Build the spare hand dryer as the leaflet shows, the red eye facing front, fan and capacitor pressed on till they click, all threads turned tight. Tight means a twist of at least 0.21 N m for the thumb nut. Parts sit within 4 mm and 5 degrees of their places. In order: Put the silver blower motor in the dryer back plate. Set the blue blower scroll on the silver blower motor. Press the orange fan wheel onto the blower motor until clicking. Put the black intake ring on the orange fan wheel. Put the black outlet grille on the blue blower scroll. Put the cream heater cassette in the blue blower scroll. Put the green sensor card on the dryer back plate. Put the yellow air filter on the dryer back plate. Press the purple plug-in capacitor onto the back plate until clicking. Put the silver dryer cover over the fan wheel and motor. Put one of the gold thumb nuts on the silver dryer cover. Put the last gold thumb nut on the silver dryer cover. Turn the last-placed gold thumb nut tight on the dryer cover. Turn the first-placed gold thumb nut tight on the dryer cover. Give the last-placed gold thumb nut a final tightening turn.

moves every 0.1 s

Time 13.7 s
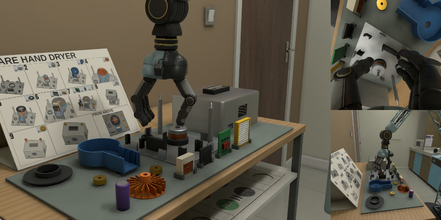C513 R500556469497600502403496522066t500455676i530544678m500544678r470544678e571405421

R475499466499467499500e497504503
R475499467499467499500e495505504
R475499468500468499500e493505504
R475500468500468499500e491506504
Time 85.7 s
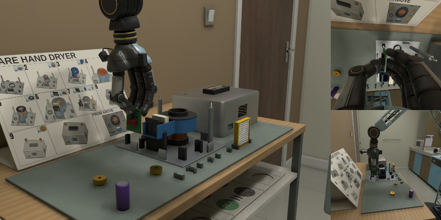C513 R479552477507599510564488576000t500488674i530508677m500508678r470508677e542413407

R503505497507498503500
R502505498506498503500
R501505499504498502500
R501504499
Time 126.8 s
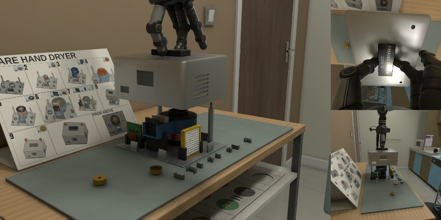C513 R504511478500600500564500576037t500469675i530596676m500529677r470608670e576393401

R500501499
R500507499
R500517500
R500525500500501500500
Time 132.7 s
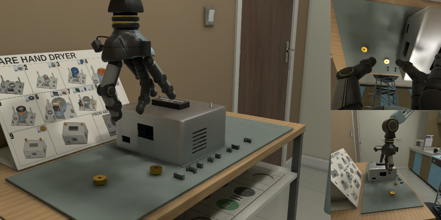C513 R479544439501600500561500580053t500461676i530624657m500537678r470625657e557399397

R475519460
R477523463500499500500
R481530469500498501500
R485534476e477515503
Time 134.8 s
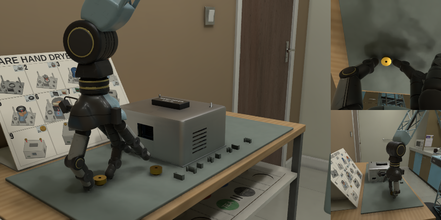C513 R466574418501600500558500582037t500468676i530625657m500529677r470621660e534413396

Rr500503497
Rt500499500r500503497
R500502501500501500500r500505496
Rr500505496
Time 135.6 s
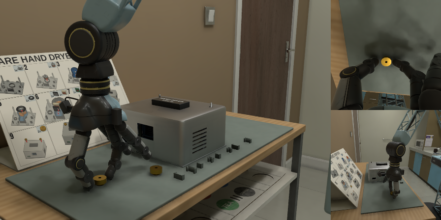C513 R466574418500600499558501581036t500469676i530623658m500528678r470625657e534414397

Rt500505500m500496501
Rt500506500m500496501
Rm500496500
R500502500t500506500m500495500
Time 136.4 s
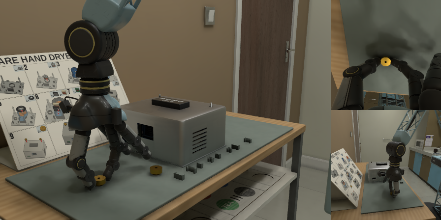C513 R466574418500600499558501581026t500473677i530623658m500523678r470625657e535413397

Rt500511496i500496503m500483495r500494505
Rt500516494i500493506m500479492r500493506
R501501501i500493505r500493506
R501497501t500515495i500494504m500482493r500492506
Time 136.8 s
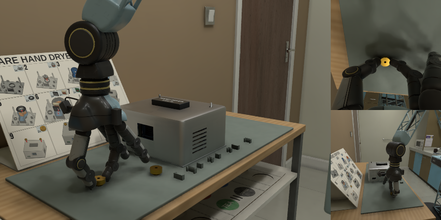C513 R466574418500600499558501581022t500475676i530613667m500520677r470618663e534414397

R501491502i500495503r500492506
R502480504i500492505r500492506
R503470509i500492505r500492505
R505460514i500492505r500495503
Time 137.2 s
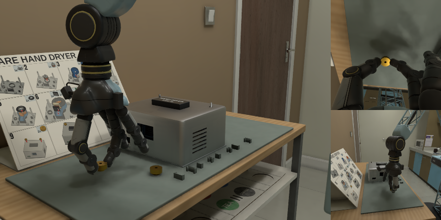C513 R467566420500600500558500581022t500475675i530606671m500520678r470609670e539410396

R506454518
R507457520i500496502r500496502
R508465521e522488504
R507476520m500481492r500495503
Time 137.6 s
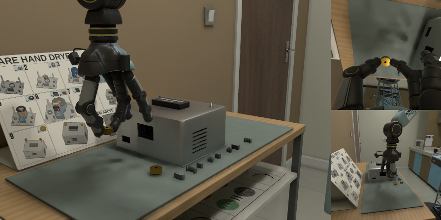C513 R470547430500600500558500581022t500475675i530600675m500520678r470603673e550402395

R507484520i500498501r500495502
R508487524
R511487532
R514488541r500496502
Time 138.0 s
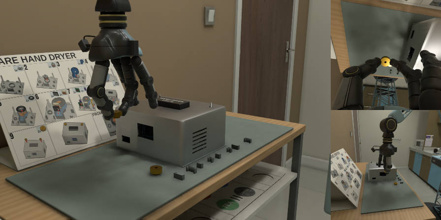C513 R473542439500600500558500581022t500475675i530598675m500520678r470598675e554401398

R516489548
R517490550
R518491551
R518493552
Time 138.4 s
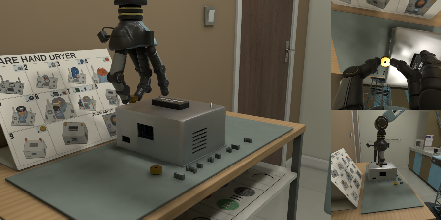C513 R481538463500600499558501581022t500475675i530598675m500520678r470595677e558402406

R518495552
R518496552
R518495552e507510525
R518495551500499500500
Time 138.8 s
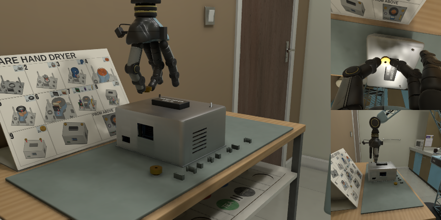C513 R489536485500600499558501582022t500475675i530598675m500520678r470595677e561406415

R518496550
R515496543
R512497534
R508498522
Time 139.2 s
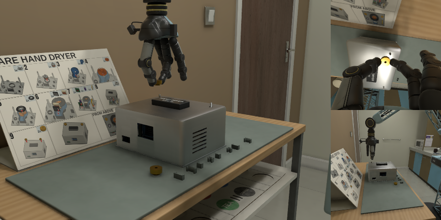C513 R495534502500600499557501582022t500475675i530598675m500520678r470595677e563410425

R504499512501500500500
R502499506
R501499503
hold
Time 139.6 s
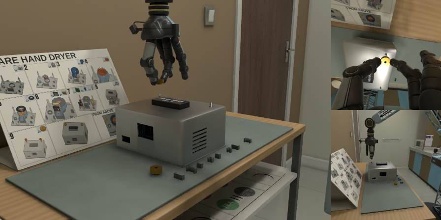C513 R496534504500600499557501582022t500475675i530598675m500520678r470595677e563411426

hold
hold
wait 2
R500503500501500500500
R501508500502500499500
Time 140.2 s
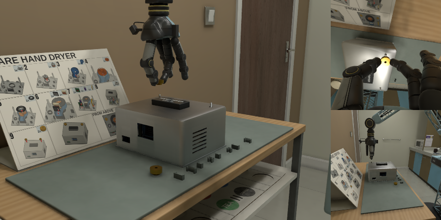C513 R496534505500600500557500582022t500475675i530598675m500520678r470595677e563411426

R501513499
R500515499502500499500
R500514500
R500511500
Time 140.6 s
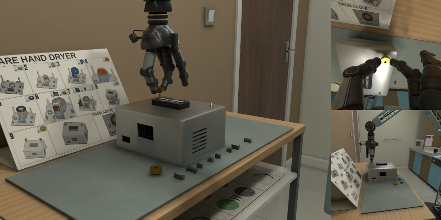C513 R496541504502600502557497582022t500475675i530598675m500520678r470595677e560413426

R501508500
R501505500
R500502500
hold
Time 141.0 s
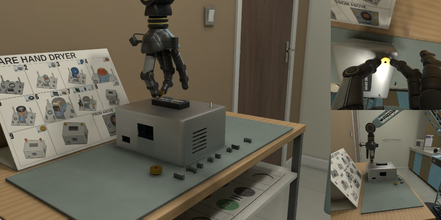C513 R496543504502600502557497582022t500475675i530598675m500520678r470595677e560414427

R500500500
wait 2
R500501500
R500503500
R500503500
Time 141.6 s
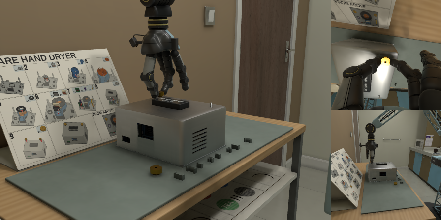C513 R497544504502600502557497582022t500476675i530598675m500520678r470595677e559414427

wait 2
Rt500507498m500490496
Rt500499500m500499500
Rm500501500
Rt500499500
Rt500499500
Rt500499500m500500499
Rt500495500i500502499m500504500r500502499
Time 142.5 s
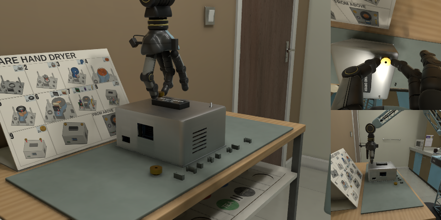C513 R496544504502600503557497582026t500474676i530598675m500523678r470595677e559414427

Rt500494500i500514492m500507500r500516491
Ri500516490r500519489
Rt500498500i500515490m500503500r500519488
Ri500512491r500515489
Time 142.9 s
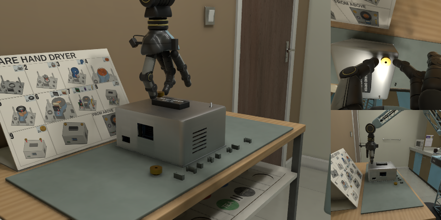C513 R496544504502600503557497582038t500468676i530615665m500529678r470614665e559414427

Ri500511491r500511491
Rr500508494
hold
Ri500502498
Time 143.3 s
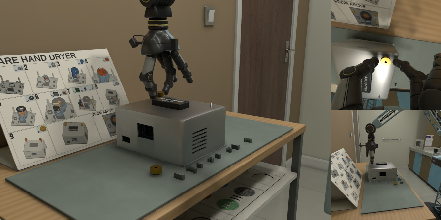C513 R496544504502600503557497582038t500468676i530624658m500529678r470625657e559414427

R500498500
R500493500i500501499
R500487497500498500500
R500483491499496499500
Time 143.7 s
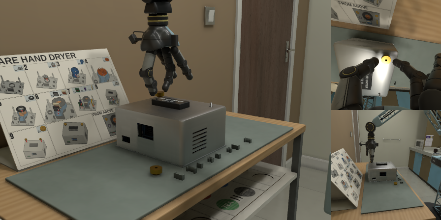C513 R496540504502600503556497583038t500468676i530624657m500529678r470625657e560413426

R499485481499491498500
R498492469499484497500
R497497458499479497500
R496501451498475496500e506487483
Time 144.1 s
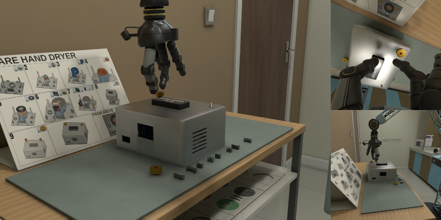C513 R495537489505600502533496594038t500468676i530624657m500529678r470625657e562407420

R496501448498473495500e506488483
R497502447498473495500
R497503446498473495500
R497505447498473495500
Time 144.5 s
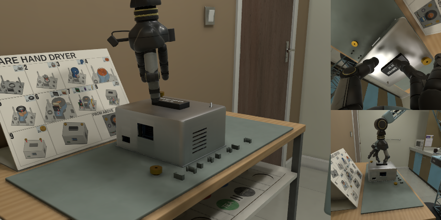C513 R494538466511599503492498600038t500468676i530624657m500529678r470624657e564402412

R496508447499474495500
R496510449500475496500
R497512453500477496500
R498513462500481496500
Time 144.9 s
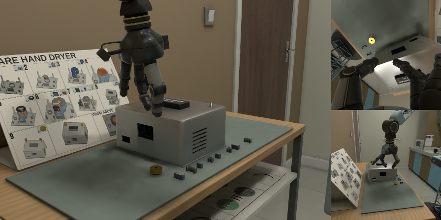C513 R492543446515599508457499590038t500468676i530624657m500529678r470624657e563399404

R498514468500484497500
R498516469500485497500
R499520474500487498500
R498527482500491499500
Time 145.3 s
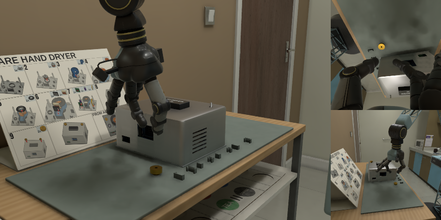C513 R492551434516598512440500580038t500468676i530624657m500529678r470624657e559400401

R499532489500495499500
R500533494500497500500
R500526497e486511509
R501517499e491507507
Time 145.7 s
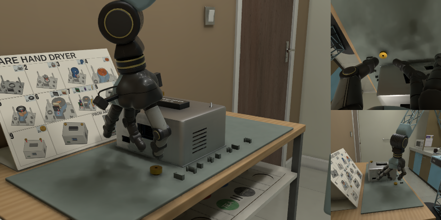C513 R491563431516598513436501577038t500468676i530624657m500529678r470624657e551405404

R501509500500500500500e495504504
R500504499
hold
R500500501
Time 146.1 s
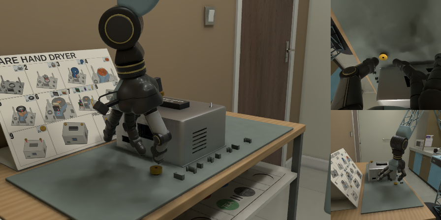C513 R491565431517598513436501577038t500468676i530624657m500529678r470624657e550406405

hold
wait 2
R502502500t500499500m500502500
R504505499
R506510499
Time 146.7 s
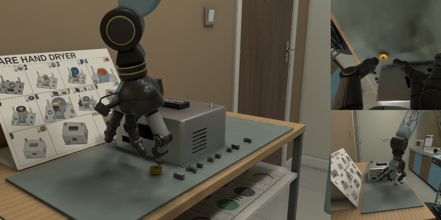C513 R492566431516598513436501577039t500468676i530624657m500530678r470624657e550406405

R508514499t500499500
R506516499
R504515499
R501511500
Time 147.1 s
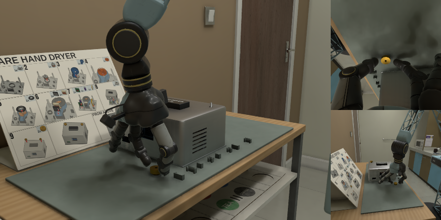C513 R494572431517598512436501577041t500467676i530624657m500531678r470624657e547409406

R500507500
R500504500
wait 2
Rt500503500m500497500
Rt500504500m500496500
hold
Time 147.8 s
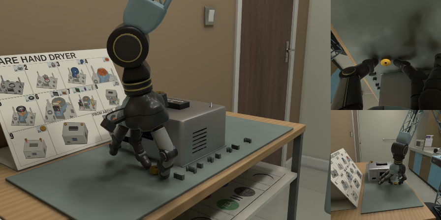C513 R495574431516598512436501577040t500468676i530624657m500531678r470624657e546409406

Rt500505500m500495500
hold
Rt500505500m500495500
Rt500505500m500495500
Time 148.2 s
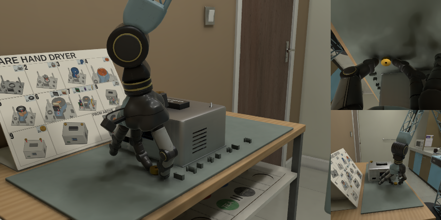C513 R495574431517598512436501577036t500469676i530624657m500528678r470624657e546409407

Rt500506500m500495500
Rm500495500
R500503501501500501500t500506500m500495500
Rt500507499m500494500
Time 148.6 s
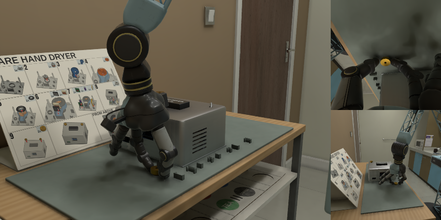C513 R495573430517598512436501577029t500470677i530624657m500522678r470624657e546409407

Rt500507499m500494500
Rt500507499m500494500
Rt500503499m500497499
Rt500508497i500497503m500491496r500498501
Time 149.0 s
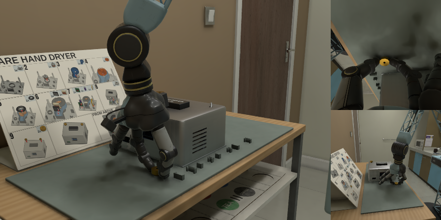C513 R495573431517598512436501577026t500470677i530624657m500519679r470624657e546409407

Rt500514496i500493506m500484493r500495505
Rt500517494i500493506m500480491r500493506
Rt500516495i500492506m500482493r500492506
R499500502i500492506r500492506
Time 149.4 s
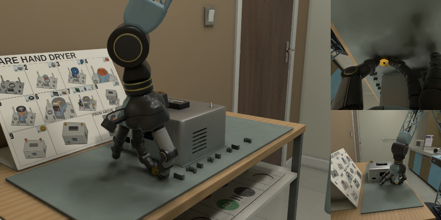C513 R495574430517598512436502577023t500471676i530617663m500517677r470617663e546409407

R499495502i500492506r500492506
R497486501t500513496i500492505m500484494r500492505
R493475501t500508498i500492505m500490496r500492505
R492464502t500507498i500492505m500492497r500492505
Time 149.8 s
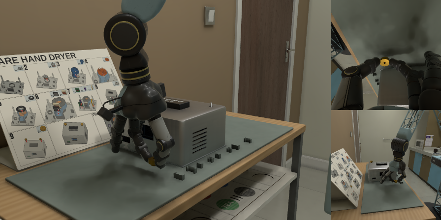C513 R493566431516598513436500577023t500473676i530606671m500519678r470606671e549407405

R496455502500501500500i500492505m500491497r500492505
R500452503i500493504m500489496r500493504
R503457505500502499500i500496502r500496502
R505468507500503499500t500509498m500487495e520489495
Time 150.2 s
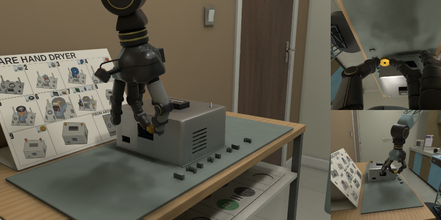C513 R493547433516598513438500578023t500473676i530599675m500519678r470599675e559399399

R508479510500504499500t500510497i500498500m500485494r500498500
R515486516500506500500t500511496m500483493
R520489523500509500500t500507498i500497501m500489496r500497501
R527489530500511500500t500506499i500497501m500490497r500497501
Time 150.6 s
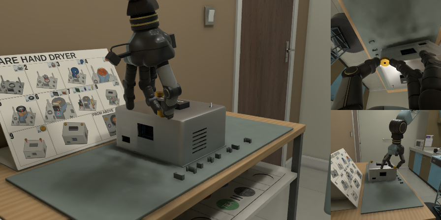C513 R500541441517598511447500585023t500473676i530596675m500519678r470596675e566396399

R532487537499514500500i500498501
R535487540500515499500t500506498
R536489541500516499500
R535491541500515500500t500507498m500489496
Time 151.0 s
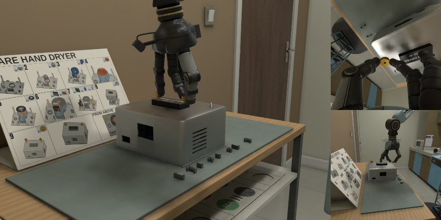C513 R513537455520598507464500593023t500473676i530595676m500519678r470594676e573394401

R535493541500515500500m500490496
R532495537500514499500t500506498
R526496530500512499500t500507498m500489496
R519497522501508499500
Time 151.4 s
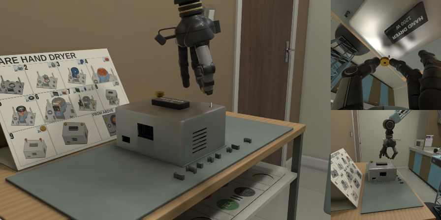C513 R526534471521598502484501599023t500473676i530595676m500519678r470594676e577394405

R513498513501505500500t500506498m500490496
R506499507501503500500t500507498m500489496
R502499503t500506498m500490496
R501500501
